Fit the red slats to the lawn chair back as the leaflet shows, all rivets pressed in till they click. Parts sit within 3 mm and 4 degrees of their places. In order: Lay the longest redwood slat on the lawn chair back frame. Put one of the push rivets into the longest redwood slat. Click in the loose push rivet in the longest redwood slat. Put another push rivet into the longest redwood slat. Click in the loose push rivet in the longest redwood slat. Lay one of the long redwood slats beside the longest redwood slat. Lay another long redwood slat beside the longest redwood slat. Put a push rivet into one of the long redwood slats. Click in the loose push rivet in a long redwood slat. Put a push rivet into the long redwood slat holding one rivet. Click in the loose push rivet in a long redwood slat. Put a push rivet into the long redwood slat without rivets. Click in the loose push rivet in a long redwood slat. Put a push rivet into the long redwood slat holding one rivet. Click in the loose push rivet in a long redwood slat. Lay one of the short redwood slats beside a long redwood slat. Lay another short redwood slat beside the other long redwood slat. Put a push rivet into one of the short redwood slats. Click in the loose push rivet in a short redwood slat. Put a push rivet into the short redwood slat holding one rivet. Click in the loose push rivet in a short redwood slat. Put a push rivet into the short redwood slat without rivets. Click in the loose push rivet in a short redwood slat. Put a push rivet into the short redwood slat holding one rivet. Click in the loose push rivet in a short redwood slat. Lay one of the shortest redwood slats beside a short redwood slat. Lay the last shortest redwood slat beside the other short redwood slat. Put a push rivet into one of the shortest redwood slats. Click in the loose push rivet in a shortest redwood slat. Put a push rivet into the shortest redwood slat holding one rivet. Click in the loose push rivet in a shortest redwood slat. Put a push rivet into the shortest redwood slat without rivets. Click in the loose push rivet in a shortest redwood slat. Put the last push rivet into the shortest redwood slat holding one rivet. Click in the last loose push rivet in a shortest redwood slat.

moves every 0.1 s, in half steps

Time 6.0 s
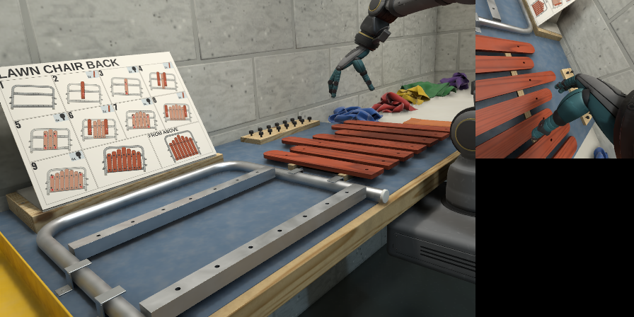C516 R574536509514599498404514525081t513490603i518589604m503590605e624487435

R437526424490368507500
R441518428490376516500
R450512437491392522500
R461506452493412521500
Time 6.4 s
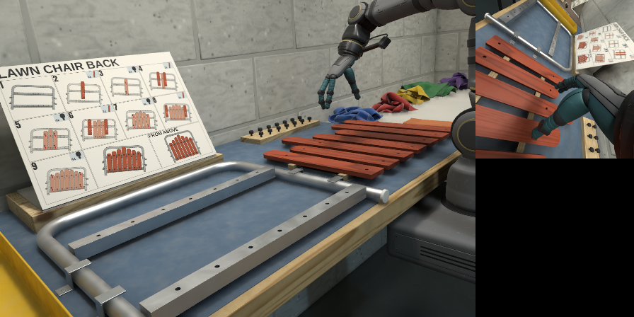C516 R564540497508600502411508456081t513490603i518589604m503590605e619487442

R475502466493440519500
R487500482496466511500
hold
hold
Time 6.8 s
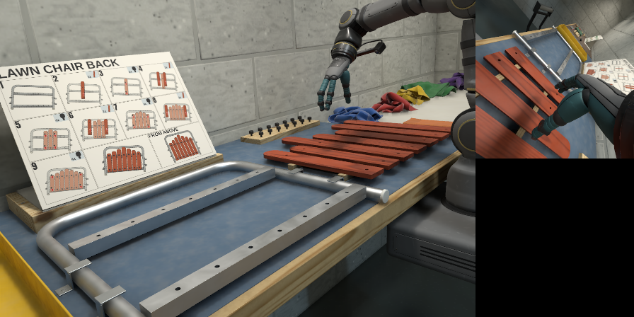C516 R561540493500600500426500433081t513490603i518589604m503590605e617487445

hold
hold
hold
R499500503
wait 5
Ri501500500
Ri502500500m501500500
Rm502500500
hold
hold
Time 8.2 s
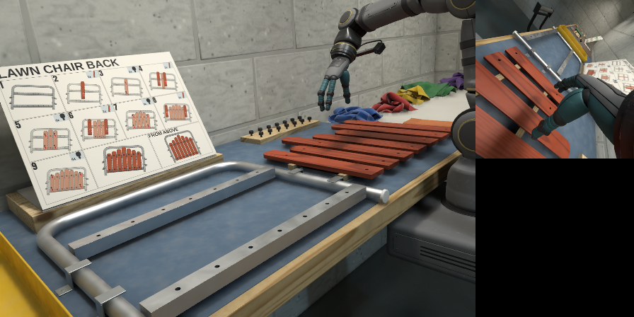C516 R561541493500600500426500433081t513490603i520589604m505590605e617487445

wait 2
R501508502t500501500i500496501m500498500
R501520502t500507501i500490501m500493500
R501536502t500512501i500486501m500488500
R503550501t500514501i500489500m500488500
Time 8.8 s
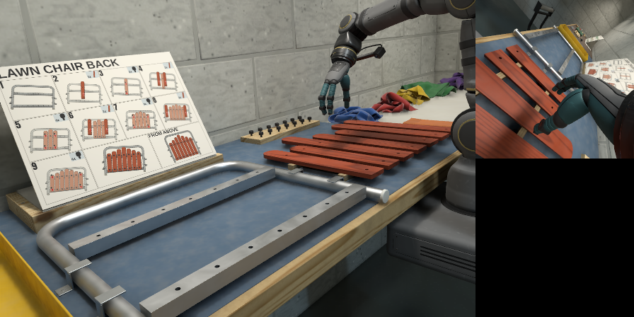C516 R561544493500600500426500433068t513498604i520577606m505581605e616487446

R503554501t500506500i500496500m500490500
R503556501t500505500i500498500m500495500
R503560501t500505500i500497500
R501564502t500514500i500492500m500495500
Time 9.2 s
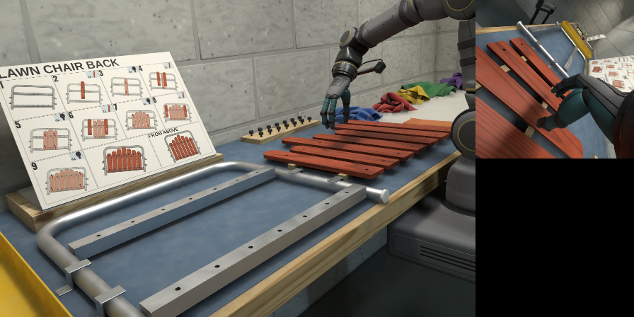C516 R561552493500600500426500433057t513505605i520574606m505574605e616487447

R501558502t500503500i500499500m500498500
R501544502t500497500m501500500
R500526500t500494500m500502500
hold
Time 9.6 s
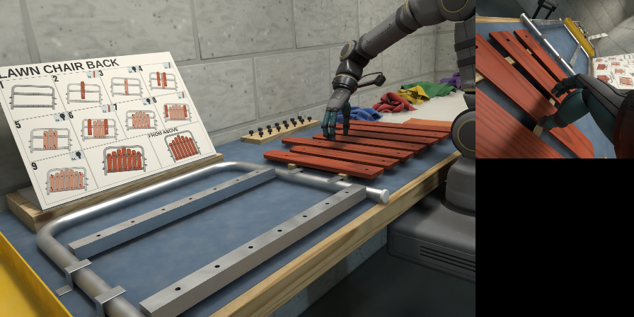C516 R561560493500600500426500433053t513507605i520572606m506573605e614488449

hold
hold
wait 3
R501510502
R501520502498502501500
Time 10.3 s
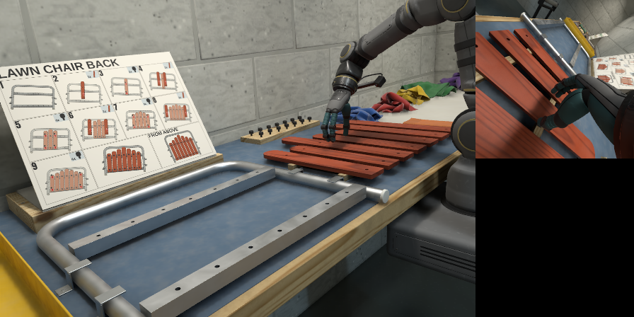C516 R561561493500600500426500433054t513506605i520572606m505573605e614488449

R501532502
R501534502
R500530500
R500522500
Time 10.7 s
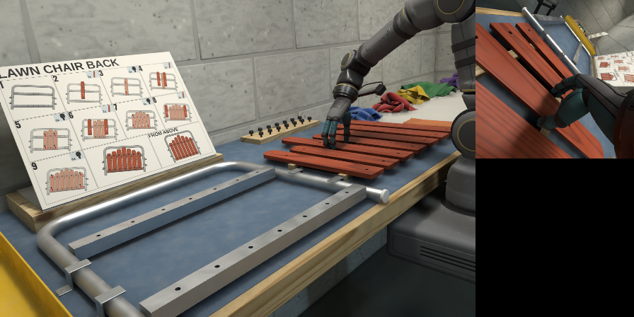C516 R561567493500600499425499434054t513506605i520572606m505573605e613488450

hold
hold
hold
Rt500502500i500498500m500497500
Rt500508500i500492500m500492500
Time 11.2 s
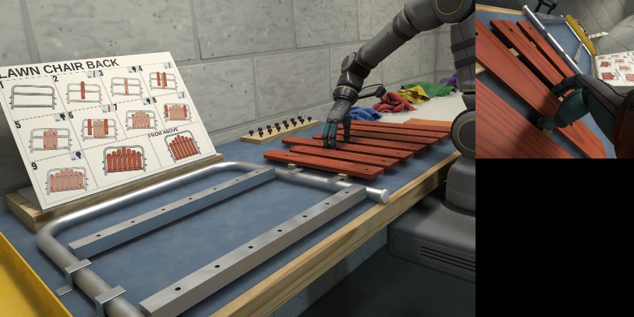C516 R561568493500600499425499434052t513507605i520571606m505572605e613488451

Rt500511500i500489500m500488500
Rt500501500i500501500m500499500
Rt500506499i500500499m500500499
R501500502t501513499i500498500m500498499
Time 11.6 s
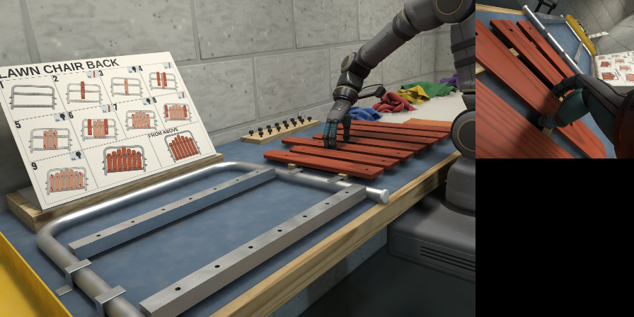C516 R561568493500600499425499434047t513510605i520569605m505569605e613488451

R501498502t501514499i500495500m500495499
R501490502t501514498i499492499m500491498
R500476500i499491499
R500460500
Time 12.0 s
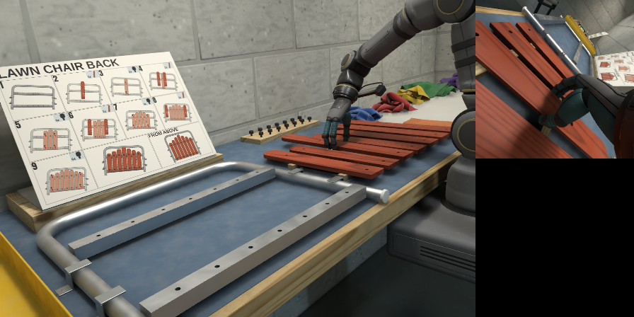C516 R561566493500600499425499434045t513510605i520568605m505568605e613488450

R500450500m500492499
R500458500
hold
hold
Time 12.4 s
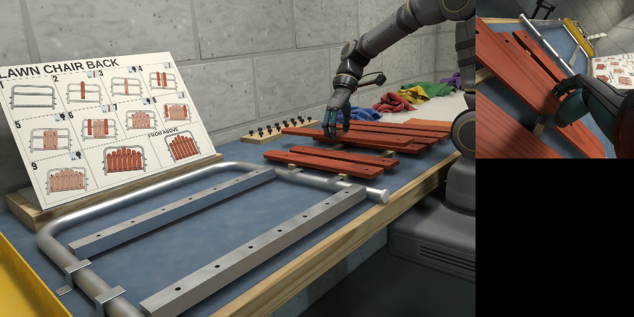C516 R561560493500600500425500434045t513510604i520568605m506568605e615488448

R501498502
hold
hold
R498488501
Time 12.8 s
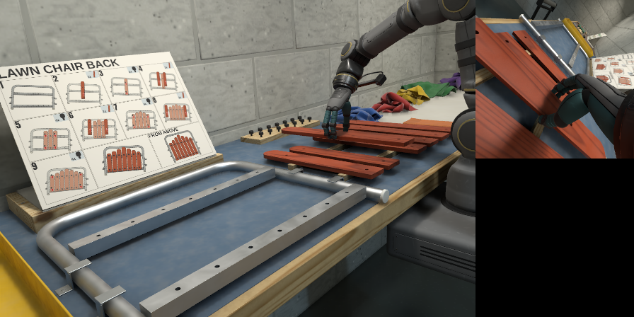C516 R561560493500600499425500434045t513510604i520568605m506568605e614488448

R492474497
R472454487
R448444476
R420446458500498500500
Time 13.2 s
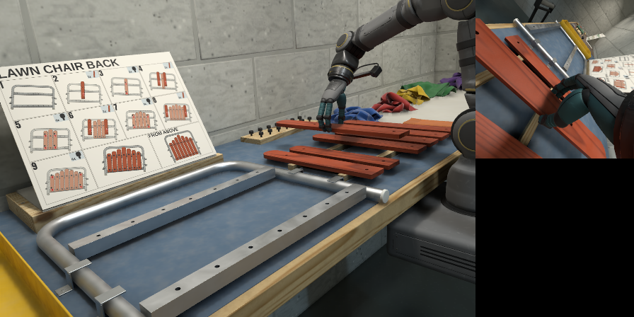C516 R556553491500600500425500434045t513510604i520568605m506568605e615487447

R398456445
R383474432
R377486424
R378496417
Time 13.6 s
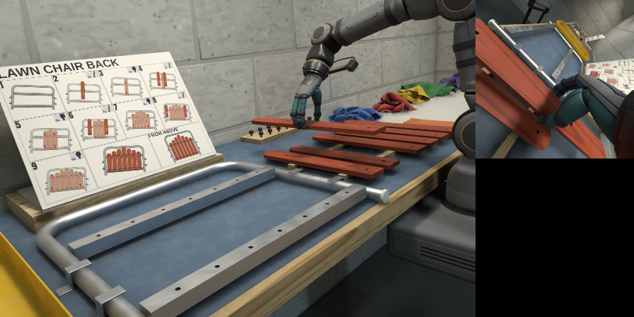C516 R538549480501600500426500433045t513510604i520568605m506568605e612488447

R382498412501500502500
R387500408
R389500403
R393500398
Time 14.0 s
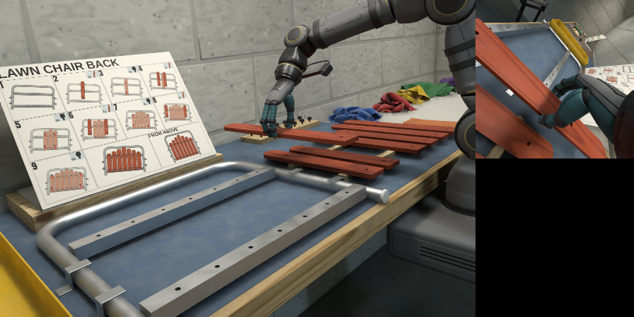C516 R519549465500600500426500433045t513510604i520568605m506568605e605489448

R398500394
R404500388501498502500
R408498387e448520503
R414500381
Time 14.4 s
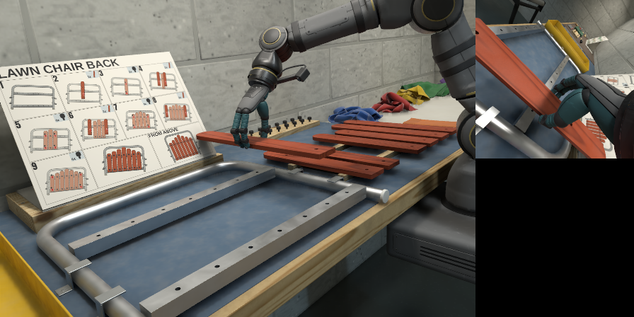C516 R503549446501600501426501432045t513510604i520568605m506568605e597492448

R418500380
R424500374
R430502372
R436510371
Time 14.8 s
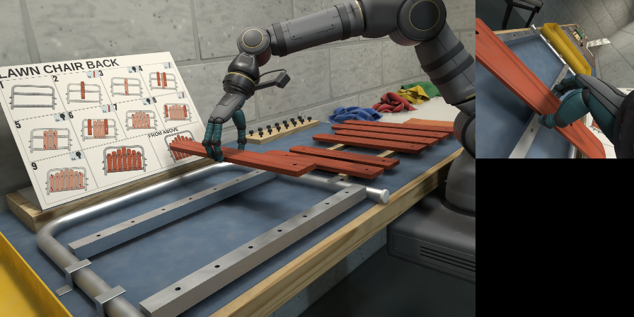C516 R491549426500600501426501432045t513510604i520568605m506568605e588496446

R442526375
R453546392
R466562414
R478560446
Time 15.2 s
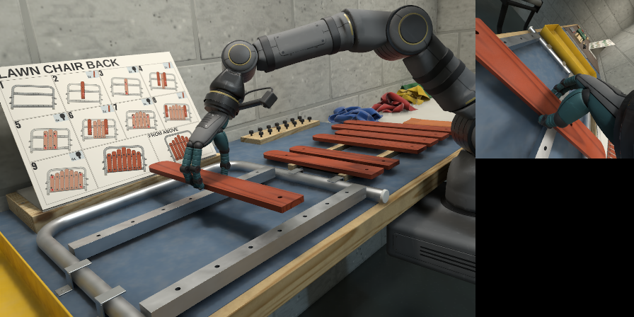C516 R483556409500600501426501432045t513510604i520568605m506568605e579502441

R489550472
R496530491500498500500
hold
hold
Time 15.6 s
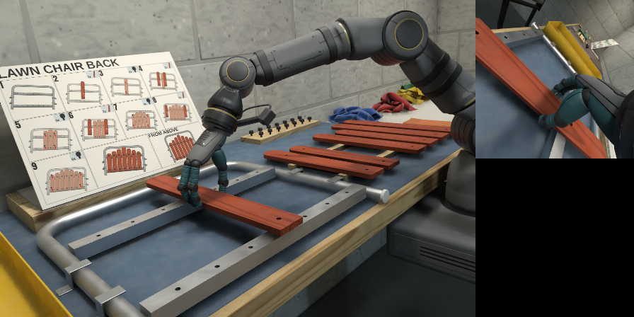C516 R482561406500600501427501432045t513510604i520568605m506568605e576504440

R501498502
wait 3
R502502504
R500506504499500503500
R500510504
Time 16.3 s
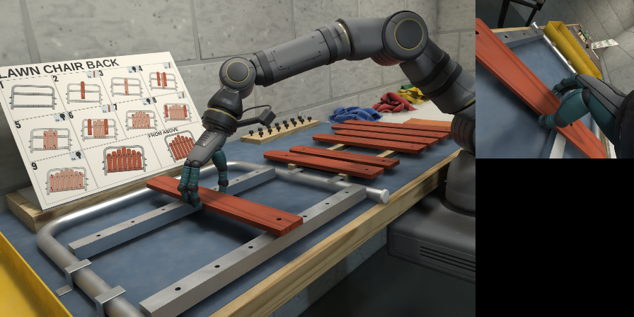C516 R482562406500600501427501432045t513510604i520568605m506568605e576504440

R501510502
R501506502500500500500
hold
R501500502
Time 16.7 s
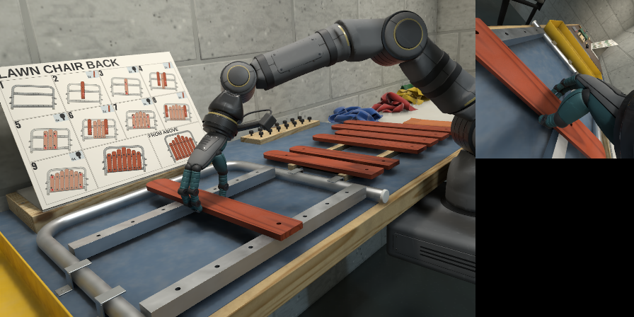C516 R482563407500600501427500432045t513510604i520568605m506568605e576504440

hold
hold
Rt500507500i500497500m500496500
R501496502t499500500i500499500m500499500
Rt500499500i500501500m500501500
